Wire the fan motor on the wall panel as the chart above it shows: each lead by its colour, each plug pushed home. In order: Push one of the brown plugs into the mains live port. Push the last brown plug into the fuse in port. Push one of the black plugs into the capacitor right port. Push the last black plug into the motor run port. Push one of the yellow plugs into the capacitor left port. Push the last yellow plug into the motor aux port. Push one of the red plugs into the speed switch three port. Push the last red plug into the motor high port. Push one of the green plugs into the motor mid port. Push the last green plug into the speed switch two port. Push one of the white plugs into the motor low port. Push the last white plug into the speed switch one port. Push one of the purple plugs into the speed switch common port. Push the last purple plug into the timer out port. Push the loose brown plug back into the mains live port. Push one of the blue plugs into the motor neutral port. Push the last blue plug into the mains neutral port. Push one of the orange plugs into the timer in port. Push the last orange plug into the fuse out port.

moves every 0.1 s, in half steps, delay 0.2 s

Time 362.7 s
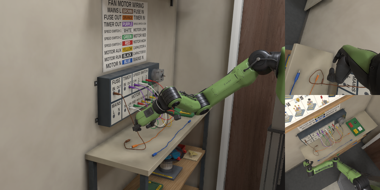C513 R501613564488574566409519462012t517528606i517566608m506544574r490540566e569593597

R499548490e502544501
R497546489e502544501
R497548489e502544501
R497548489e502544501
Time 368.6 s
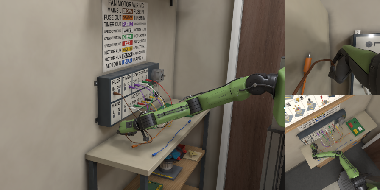C513 R480638619498563577400493504001t518536606i518559607m507544566r490541558e566599620

hold
hold
hold
hold
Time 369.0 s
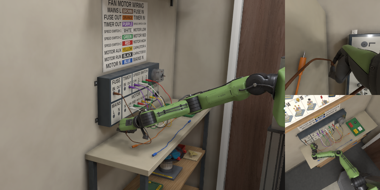C513 R480638620498563578400492504001t517536606i518559607m507545564r490542557e566599620

hold
hold
hold
Rt500504498i501497499
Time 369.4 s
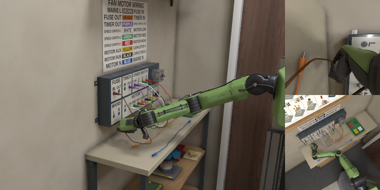C513 R480638620498563578400492504001t517536606i518559607m506545564r490542557e566599620

R493506491500500500500
Rm500500499
hold
hold
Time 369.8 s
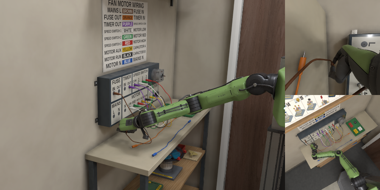C513 R480638620498563578400492504000t517536606i519559607m506545564r490542557e566599620

hold
R502508466499496495500
R511508434497492489500
R521502403497488482500
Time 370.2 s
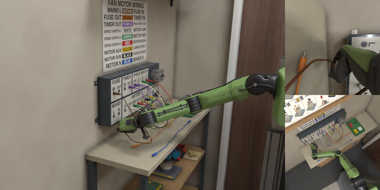C513 R480638617498564577400494503000t517536606i519559607m507545563r490542557e566600620

R528492384497484475500
R531480374498478468500
R529468378502474466500i500496498r500501499
R524458386507466462500
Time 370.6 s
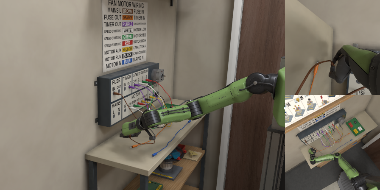C513 R487635596500566575401511490000t517536606i519559607m507545563r490542557e565606610

R519456399513458459500t501505498
R511458423519452460500t501504498
R504462446525450462500
R497462475531450460500
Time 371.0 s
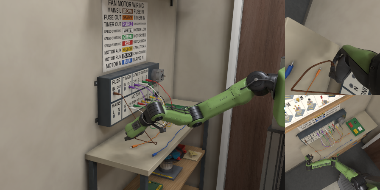C513 R492627578497562579413536468000t517536606i518559607m507545563r490543556e563608597

R488460500535454461500t500504498
R480462525538456460500
R474466547541458459500
R465476570540462456500
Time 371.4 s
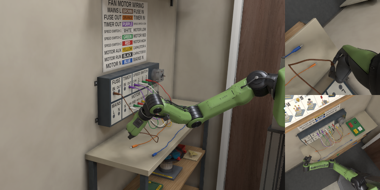C513 R490616578480543588447571453001t517536606i518559607m507545563r490543556e559604589

R457486584540466456500t501506497i501495498
R446494575526474469500t501505497i501496498
R438500556512484484500i501495498
R439502536500490496500t500507496i501494497
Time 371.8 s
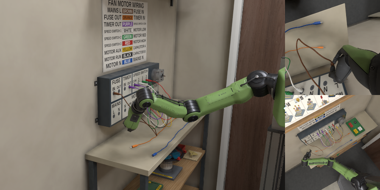C513 R482612596468528591482592465000t517536606i519559607m507545563r490543556e556597592

R449502518497494501500t500508496i501493497
R466500505i501492496
Ri501493496
Rt501504498i501496498
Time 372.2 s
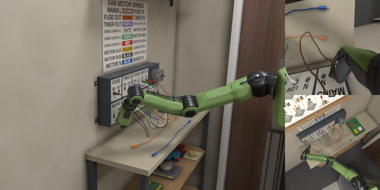C513 R473612603464529589486592464000t517536606i518559607m507545563r490543556e554592592

hold
hold
Rt500504498
R491502492500500500500
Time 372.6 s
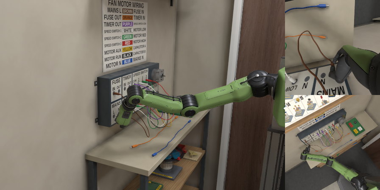C513 R473612603464529589485592464000t517536606i519559607m507545563r490543556e554592592

hold
hold
hold
R489500491501500503500
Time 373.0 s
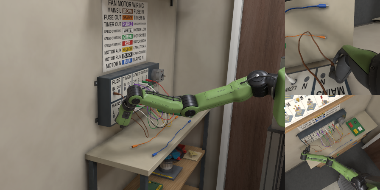C513 R473612603464529589485592464000t517536606i519559607m507545563r490543556e554592592

R486500492
R484500495499500502500
R480500498497500501500
R479500499
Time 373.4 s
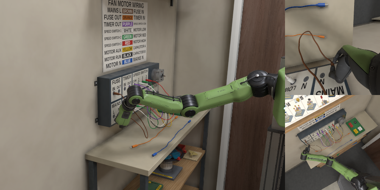C513 R472612602463529588484592463000t517536606i519559607m507545563r490543556e554592592

R480500498497500501500
R483500497
R484502495499500502500
R486502496
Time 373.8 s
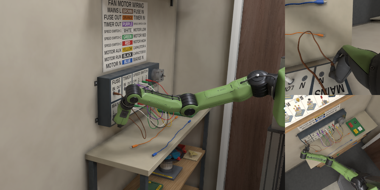C513 R470612603463531588483591461000t517536606i519559607m507545563r490543556e553590591

hold
Rt500506497i500495498
Ri501494498
Rt501509495i502492496
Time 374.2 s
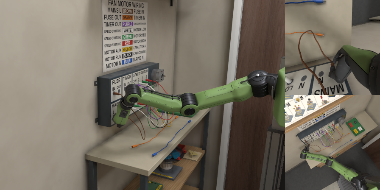C513 R470612604463531587483590461000t517536606i519558607m507545563r490543556e553590591

Rt502515491i503486492m500500501r500500501
Rt502519488i503483489
R490502494500500500500m500501500
Rt503520487i504482488m500500499r500500499
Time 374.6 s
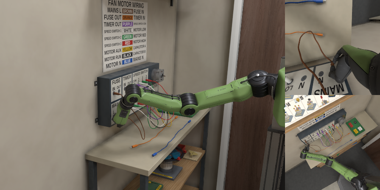C513 R470612604463531587483590461000t517536606i518558607m507545564r490543556e553590591

R486502496498500499500
R482502499497500501500
R479502499
R481502500
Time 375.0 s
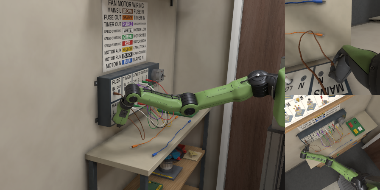C513 R469612603463532587483590460000t518536606i519558607m507545563r490543556e553590591

hold
R485502498500500500500
R488502497
R490502497
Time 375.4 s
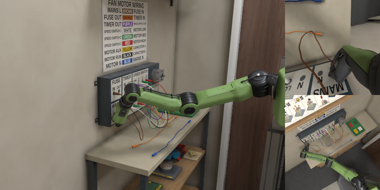C513 R468611604462532587482590459000t518536606i519558607m507545563r490543556e553589590

hold
hold
hold
hold
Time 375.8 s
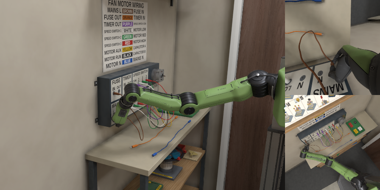C513 R468611604462532587482590459000t518536606i519558607m507545563r490543556e553589590

Rt501517489i503484491
Rt500508496i501493497
Rt500499500i500501500
Rt500498500i499502500
Rt500496501i499503500
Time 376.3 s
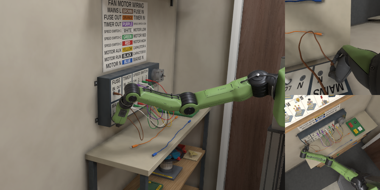C513 R468611604462532587482590459000t518536606i519558607m507545563r490543556e553589590

Rt500497500i500503500
Rt500497500i500502500m500499502r500499502
Rm500499506r500499505
R492502493r500499505
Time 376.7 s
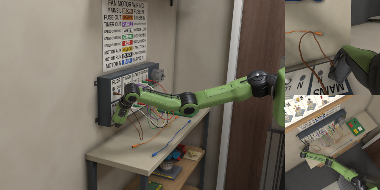C513 R468612604462532587482590459005t518533606i518562607m507545563r490543556e553589591

R495506492503500499500m500500506r500499505
R498508492504500498500t500502501i500498501m500500507r500498506
R497506493t500505501i500496501
Ri500495500
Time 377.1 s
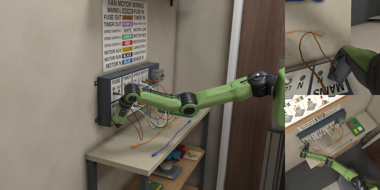C513 R468612604462532587482590460006t518532606i518562607m507544569r490542561e553590591

Rt500500499i501495500
Rt500498499i500499500
Rt500505496i501494496m500500499r500500499
Rt501514492i502488492m500500497r500500497
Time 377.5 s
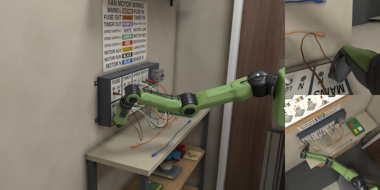C513 R469612604463531587483590461002t518534607i518558608m507544574r490540566e553590591

R492500493t503520488i504483488
Rm500500497r500500497
Rt503520488i504482488m500500497r500500497
Ri504481488m500500497
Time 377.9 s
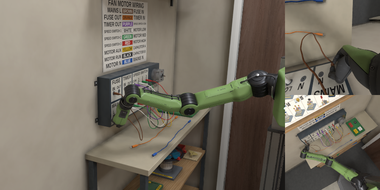C513 R469612604463531587483590461001t518535606i518557607m507544572r490540563e553590591

R487500495499500502500m500500497r500500497
R480500498497500501500i504481487m500500497
R476500502496500502500m500500497r500501497
R474502505496500502500
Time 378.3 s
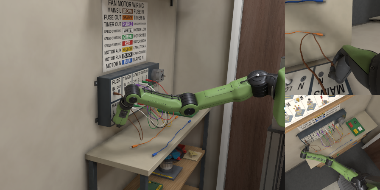C513 R469612604463532587483590460000t518535606i519557608m507544568r490540559e553589590

R470504508496500502500m500500497
R469504509496500502500r500501499
R472504509496500502500
R477504507t499520488m500501499r500501499
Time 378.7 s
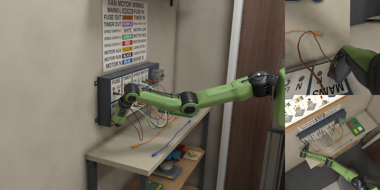C513 R467612604462534586481588457000t521535606i519557607m507544564r490541557e552587589

R486504501501500498500
R492504498503500499500
R494504499503500499500
hold
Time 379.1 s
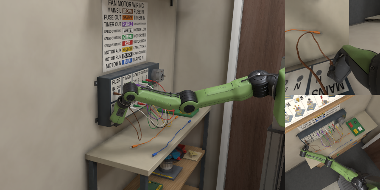C513 R466612605462535586481588456001t521535606i519556607m507545563r490542556e552587589

hold
R495504497
R495504497501502498500t499515491i503486490r500501500
R496504495t500505497i501495497r500501500
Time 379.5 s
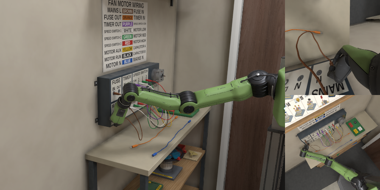C513 R466612605462534586481588457001t521535606i519556608m507545563r490542556e552588590

Rt501499500i500501500r500499500
Rt501498500i499502500r500499500
R493502496t501496501i499504500
Rt501495501i500504500
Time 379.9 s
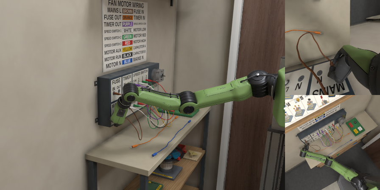C513 R466612605463534586481589457001t520534606i519557608m507545563r490543556e552588590

Rt500497500i499504500m500500501
Rt499500499i500503500m500499505r500499505
R492498490t498499499i500504500m500500506
R501494475t498499500i500503500m500500506r500499505
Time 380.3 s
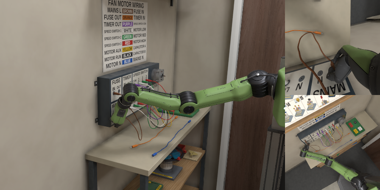C513 R467612605463534587482589458009t521529607i518561608m507545563r490542556e552588590

R513490459501500498500t498498500m500500506r500499505
R526490453502502497500r500499505
R534492455503504495500m499499503
R534492455502504497500
